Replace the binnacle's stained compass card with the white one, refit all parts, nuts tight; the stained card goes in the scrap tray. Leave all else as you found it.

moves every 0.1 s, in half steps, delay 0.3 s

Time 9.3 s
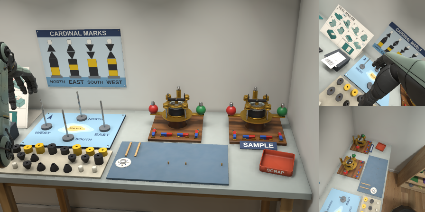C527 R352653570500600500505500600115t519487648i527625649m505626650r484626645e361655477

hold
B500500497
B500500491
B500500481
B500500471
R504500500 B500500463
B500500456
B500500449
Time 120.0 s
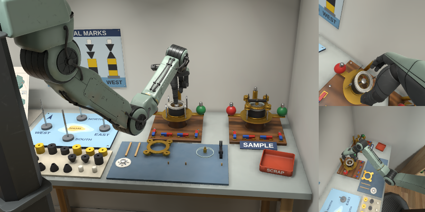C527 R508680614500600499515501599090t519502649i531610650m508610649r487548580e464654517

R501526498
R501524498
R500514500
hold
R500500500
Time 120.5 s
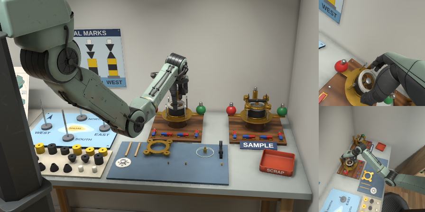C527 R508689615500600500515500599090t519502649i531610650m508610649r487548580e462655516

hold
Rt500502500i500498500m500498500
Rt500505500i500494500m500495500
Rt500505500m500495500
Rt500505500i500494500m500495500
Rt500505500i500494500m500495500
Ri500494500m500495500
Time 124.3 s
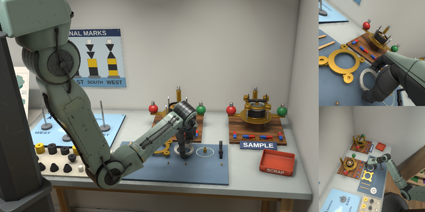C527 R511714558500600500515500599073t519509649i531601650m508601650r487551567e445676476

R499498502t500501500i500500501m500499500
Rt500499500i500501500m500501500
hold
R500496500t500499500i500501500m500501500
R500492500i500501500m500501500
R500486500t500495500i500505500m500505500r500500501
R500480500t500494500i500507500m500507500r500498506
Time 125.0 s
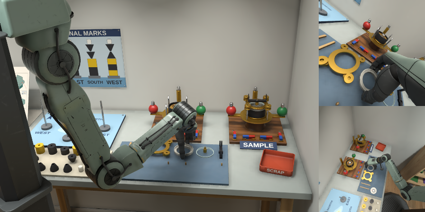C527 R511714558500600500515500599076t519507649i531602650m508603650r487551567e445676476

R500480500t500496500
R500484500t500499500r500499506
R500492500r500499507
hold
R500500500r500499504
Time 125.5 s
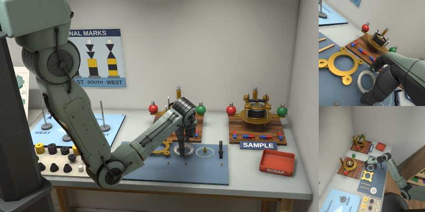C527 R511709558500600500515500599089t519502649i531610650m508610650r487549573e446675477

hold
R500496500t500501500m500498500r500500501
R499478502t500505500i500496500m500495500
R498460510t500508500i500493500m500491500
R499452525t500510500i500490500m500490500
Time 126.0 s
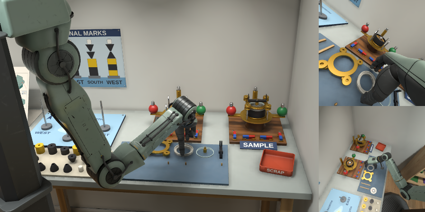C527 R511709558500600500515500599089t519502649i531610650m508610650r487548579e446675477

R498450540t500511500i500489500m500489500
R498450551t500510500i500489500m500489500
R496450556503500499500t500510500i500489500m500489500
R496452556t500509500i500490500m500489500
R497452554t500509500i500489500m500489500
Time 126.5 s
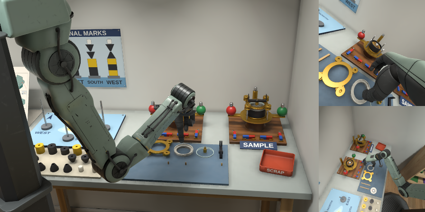C527 R511696566500600500515500599060t520516649i531596650m508594650r487548580e451673484

R496454556t500510500i500493500m500495500
R496458561502500501500t500510500i500494500m500495500
R497466565t500500499m500498500
R496472567t500504499i499494499m500494499r500500498
R495478569503500499500t500502500i500497500m500498500r500500501
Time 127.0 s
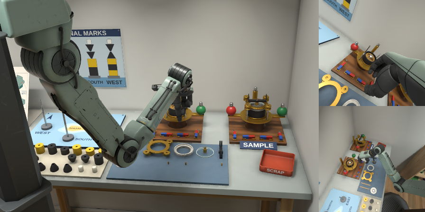C527 R510684580500600501516499599034t520529649i531582650m508581650r487548580e457668493

R495486571t500502500i500498500r500500501
R495494571t500506499i500497499m500498499r500500499
R495498571504500500500t500501500i500501500m500501500r500500499
R496506567r500500501
R496516561t500499501r500500501
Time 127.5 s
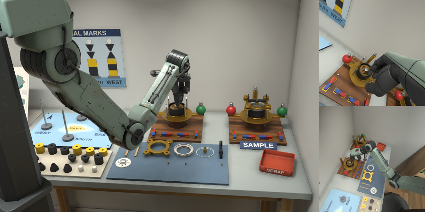C527 R508678602500600502516498599023t520534648i531576650m508577649r487548580e462660509

R499528538
R499540515
R500542500
R501536498
R500530500
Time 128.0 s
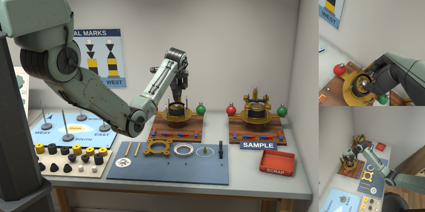C527 R508683615500600503516497599024t520535649i531578650m508578650r487548580e463655516

R500526500
R500514500
R501504498
hold
hold
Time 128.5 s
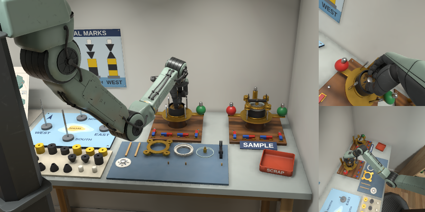C527 R508691615500600503516497599024t520535649i531578650m508578650r487548580e461657514

hold
Rt500502500i500497500m500498500
Rt500505500i500494500m500495500
hold
Rt500502500i500494500m500495500
Rt499500500i500494500m500495500
Ri500499499m500495500
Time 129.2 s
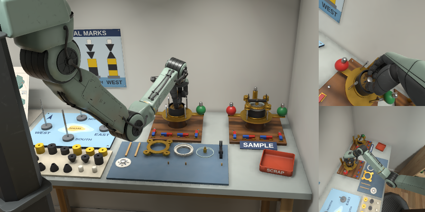C527 R508691615501600504516496599020t520537649i531575650m508576650r487548580e461657513

Rm500495500
Rt500505499i499496499m500500499
Rt501509498i499494499m500499499r500500498
Rt501511497i499493499m500498498r500500496
R500502500
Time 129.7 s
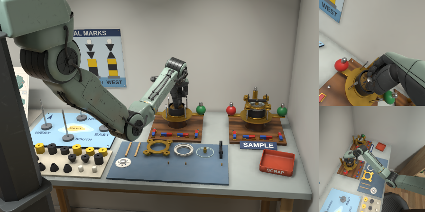C527 R508691615501600504516496599014t519537649i531571650m508569650r487548580e461657513

R500496500t501509498m500497499r500500496
R500488500r500500497
R500478500r500500497
R501470498r500501497
R507460494
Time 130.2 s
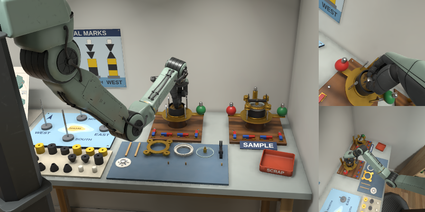C527 R508691615500600503516497599012t519538649i531570651m508570650r487548575e461657514

R516454485500502500500r500501497
R539458465500508500500
R560468448500512500500r500501497
R571484435497514501500
R575500430497516501500
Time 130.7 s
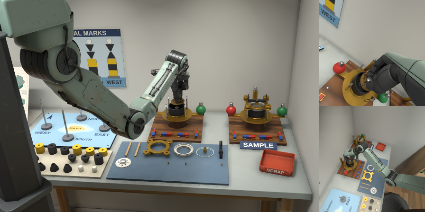C527 R510681612501600504517496598012t519538649i531570651m508570650r487550570e464656514

R575514430499516502500r500501499
R575522432500516500500
R575526432498516499500
R575528432498514499500
R574528434498514499500
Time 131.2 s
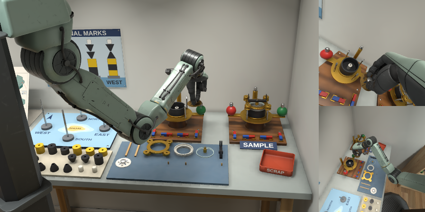C527 R529679596500600503530497595012t519538649i531570651m508570650r487551568e469657507

R572528433498516499500
R572528433498516499500
R573528431498514499500
R575526432498514499500
R574526434500516500500
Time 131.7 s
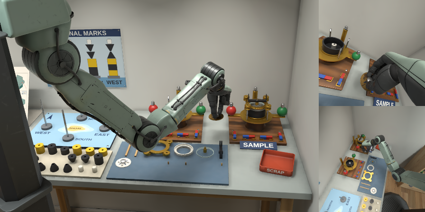C527 R551687575500600502545498589012t519538649i531570651m508570650r487551567e476658496

R572528433500516500500
R572528433498516499500
R572526433498516499500
R572526433499514497500
R574528434499514497500
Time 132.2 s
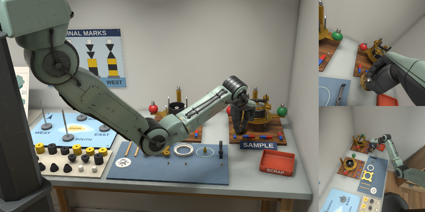C527 R570694558500600502556499583012t519538649i531570651m508570650r487551567e483656491

R574528434498516499500
R570530434498516499500
R562534444499512497500
R538544467501508498500
R513550488
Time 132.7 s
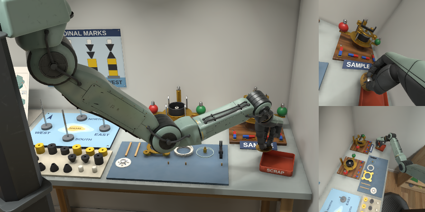C527 R593703537499600500569500573012t519538649i531570651m508570650r487551567e495648484

R501540498
R499524502
hold
R500504500
hold
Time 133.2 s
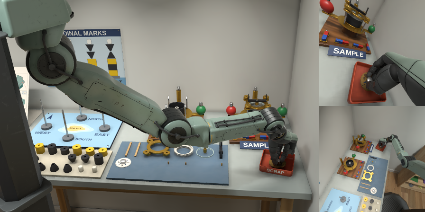C527 R600714530500600501572500569012t519538649i531570651m508570650r487551567e500644483

hold
R497500501t502506499i499496499
Rt500502500i500499500m500499500
R500500500t500499500i500501500m500501500
hold
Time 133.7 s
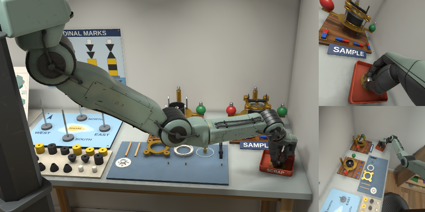C527 R600715530500600501572500569012t519538649i531570651m508570650r487551567e500644483

R500496500t500499500i500501500m500501500
R500490500i500501500m500502500
R500476500t500497500i500504500m500504500
R496462500t500496500i500507500m500506500r500499504
R471460504500492500500t500498499i500506499m500505500r500499506
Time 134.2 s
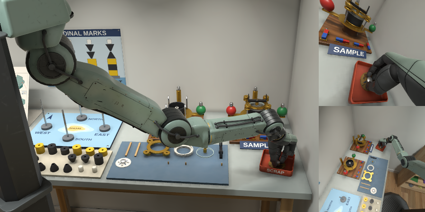C527 R600715530500600500572500569015t519536649i531571651m508571650r487551567e499644483

R442468506500484500500r500499506
R421478506500478500500i499501500r500499506
R405486509499474502500t500501500r500499506
R398490509499470502500i500499500r500499505
R396492510499470502500r500499503
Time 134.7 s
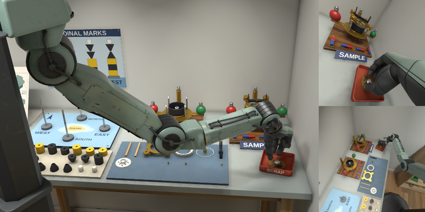C527 R591706531501600501567499575025t519534649i531578650m508577650r487550574e490654481

R396492510499470502500
R396494510501470503500
R396494510500472504500
R396496510499472504500
R398498511499470502500
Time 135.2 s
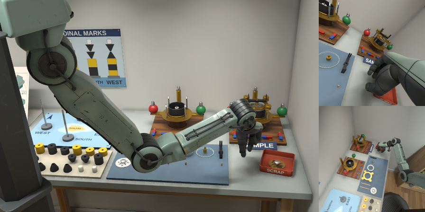C527 R566703533502600500546499589024t519535649i531577650m508577650r487548580e476664478

R396500510501470503500
R396500510501470503500
R396500510499470502500
R396500510499470502500
R396500510499470504500
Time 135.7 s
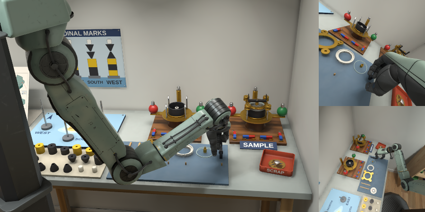C527 R537701536501600501521499598024t519535649i531577650m508577650r487548580e459672475

R396500510500470504500
R396500510501472503500
R396500510501472503500
R396500510499470502500
R396500510499470502500
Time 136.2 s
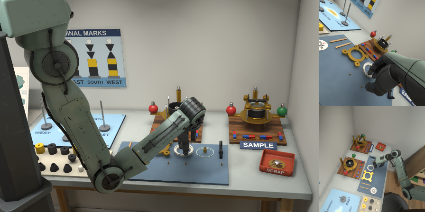C527 R506701539501600501491499600024t519535649i531577650m508577650r487548580e442677471

R396500510501470503500
R398500511501470503500
R398498511501472503500
R398498509501472503500
R403500508499472502500
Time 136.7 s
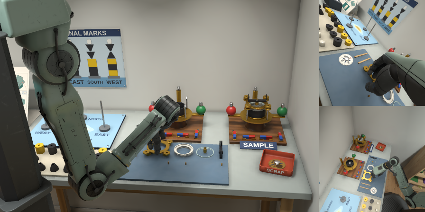C527 R480701541501600501466500594024t519535649i531577650m508577650r487548580e432678466

R423500507499478502500
R445500505501484503500
R469502503
hold
R499500502
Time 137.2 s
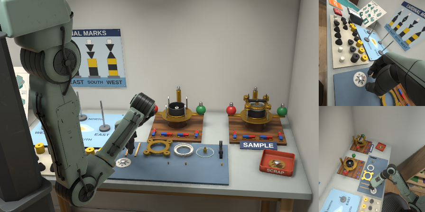C527 R452700543500600500443500582024t519535649i531577650m508577650r487548580e424678460

hold
hold
R500500500500498500500
hold
hold
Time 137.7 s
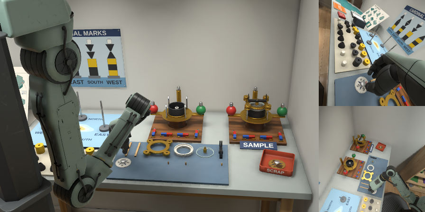C527 R450700544500600501441499581024t519535649i531577650m508577650r487548580e424678460

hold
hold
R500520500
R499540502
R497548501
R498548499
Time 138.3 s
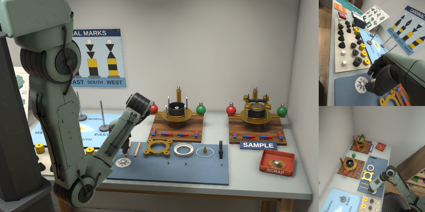C527 R450702544500600501441499580024t519535649i531577650m508577650r487548580e424678459

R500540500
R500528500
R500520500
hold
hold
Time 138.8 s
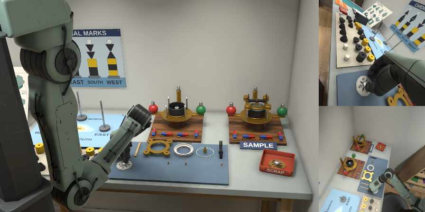C527 R450712544500600501441499581024t520534649i531577650m508577650r487548580e422678457

R499502502t500499501
R497486501
R499474502
R500470500
R501480498
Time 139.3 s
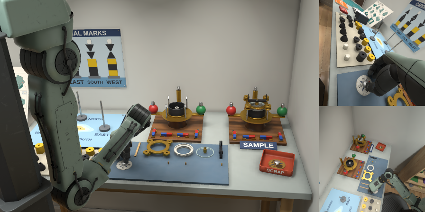C527 R450711544500600500441500581024t519535649i531577650m508577650r487548580e422678457

hold
hold
hold
R500486500
R500474500
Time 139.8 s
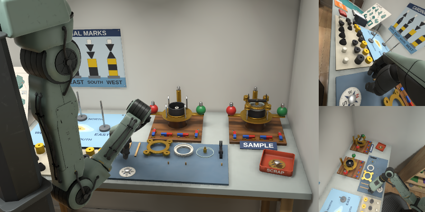C527 R450707544500600501441499580024t519534649i531577650m508577650r487548580e423678458

R499472502
R499478502
R500486500499502502500
hold
hold
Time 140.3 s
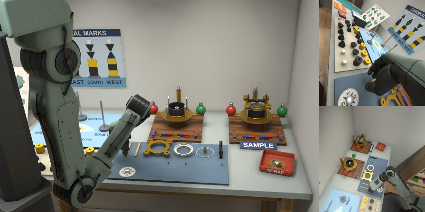C527 R450701544500600501441499581024t519534649i531577650m508577650r487548580e424678460

hold
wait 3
R504500482
R512500464
R517500449
R520500441
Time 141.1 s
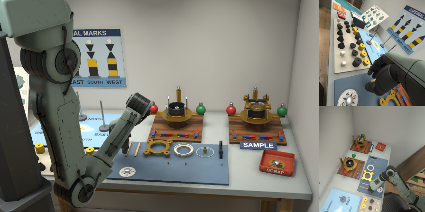C527 R450700544499600501441499581024t519534649i531577650m508577650r487548580e424678460

R515502448
R512500464
R507500481498498499500
hold
hold
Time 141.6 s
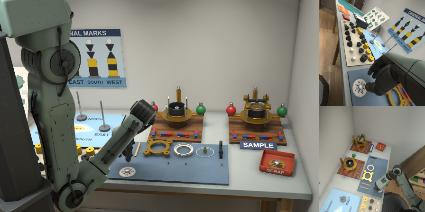C527 R454700529499600501442498581024t519534649i531577650m508577650r487548580e418678455

hold
hold
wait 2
R501520498
R501540498
R498550499
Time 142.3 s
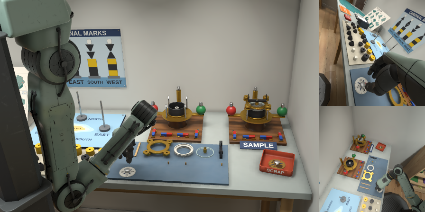C527 R455700529499600501441499581024t519534649i531577650m508577650r487548580e418678455

R498548499
R500540500
R500528500
R500514500
hold
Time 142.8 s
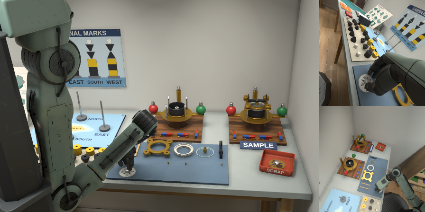C527 R455711528499600501441499581024t519534649i531577650m508577650r487548580e415677452

hold
Rt500504500i500496500m500496500
Rt500506500i500495500m500495500
Ri500494500m500495500
Rt500507499i500494500m500495500
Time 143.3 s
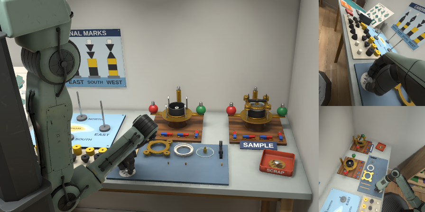C527 R455714528499600501441499581023t520535649i531577650m508577650r487548580e415677452

Rt500502499i500494500m500495500
Rt500503499i499499499m500499499
Rt500507499i499498499m500499499r500500499
Rt501511497i499498498m499498498r500500496
R500502500i499497499
R499494502i499496499m500496499r500500496
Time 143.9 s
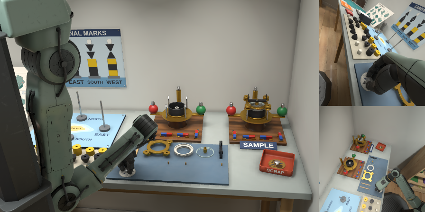C527 R455714528499600501441499581014t519537649i531570650m509571650r487548580e415677452

R499478502t501508498i499495499r500500497
R501460503r500500497
R514452520t500508498r500500497
R532452551r500501497
R546458575
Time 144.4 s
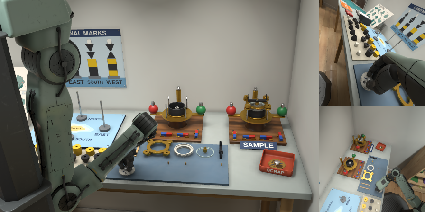C527 R455710529499600501441499581012t520540649i531571650m508571650r487548574e415677452

R553462586r500501497
R554464589
R554464589
R555462587m499496498r500502498
R553462586
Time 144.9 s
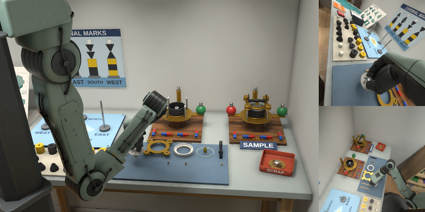C527 R466698546499600500441499580012t519540649i531571650m509571650r487550570e431678467

R555464587501502498500
R555464587
R552464588
R555464587
R555466587
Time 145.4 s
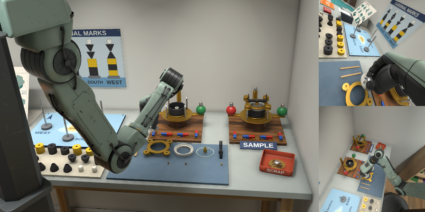C527 R481688570499600500441500581012t519540649i531570650m508571650r487552567e451671490

R554468589
R553476586
R551486581
R549498574
R542512565
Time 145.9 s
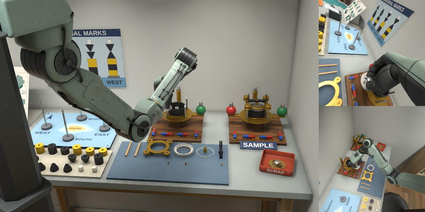C527 R497678597499600499441500581012t519540649i531570650m508571650r487552567e469652514

R536524556
R526534540501500496500
R511538517
R502530501
R500514496503500499500
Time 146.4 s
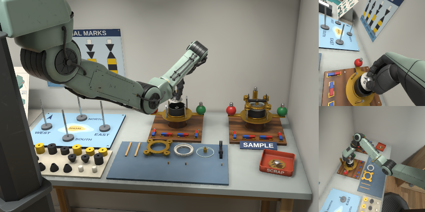C527 R508682614499600499441500581012t519540649i531570650m508571650r487552567e477636527

R501504498
hold
hold
hold
hold
